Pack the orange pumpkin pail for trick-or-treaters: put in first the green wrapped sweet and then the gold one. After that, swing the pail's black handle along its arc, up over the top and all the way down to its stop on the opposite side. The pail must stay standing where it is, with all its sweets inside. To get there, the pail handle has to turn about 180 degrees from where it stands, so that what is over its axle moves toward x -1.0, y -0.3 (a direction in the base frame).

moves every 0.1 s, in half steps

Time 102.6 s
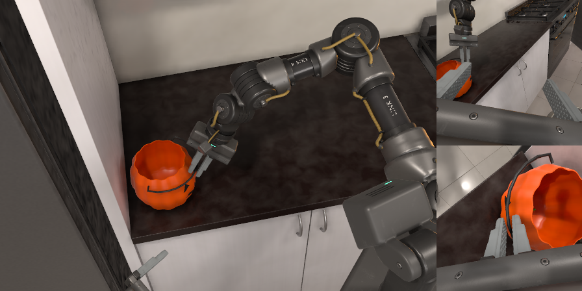C551 R466764443451585483415456528011e560691469 L469727355557529577564542436110e423743250

R517470506
R527452509
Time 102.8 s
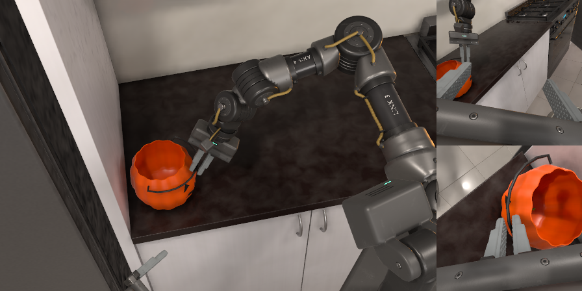C551 R468761444451585483415456528011e562690470 L469727355557529577564542436110e423743250

R534440513500500500540
R540424515500500500540
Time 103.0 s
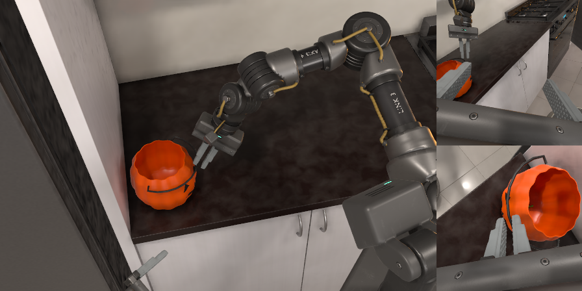C551 R471755445450585483415456528011e566687470 L469727355557529577564542436110e423743250

R543416514500500500540
R539418512500500500540
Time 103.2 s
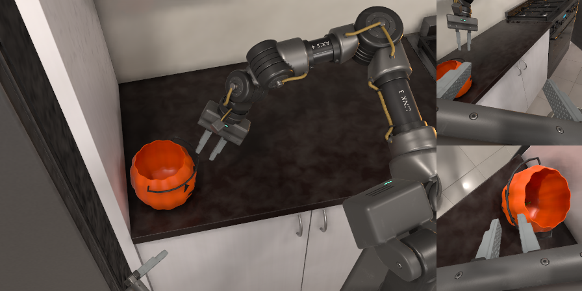C551 R475747446450585483415456528033e571684469 L469727355557529576564542436110e423743250

R533428511500500500540
R525444508500500500532
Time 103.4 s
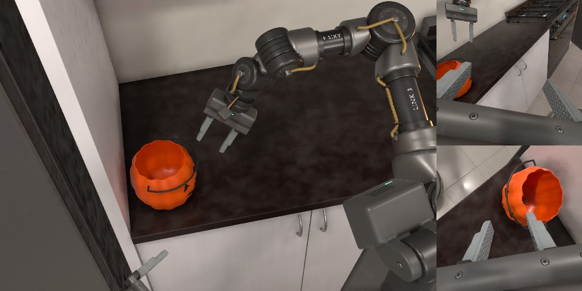C551 R478741447450585483415455528051e575681469 L469727355557529577564542436110e423743250

R519458507e521476492
R511476504
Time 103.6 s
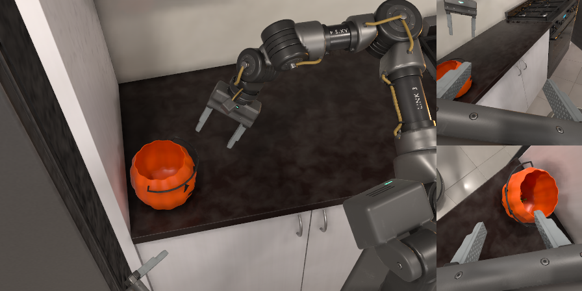C551 R481735448450585483415455528079e578679468 L469727355557529577564542436110e423743250

hold
hold
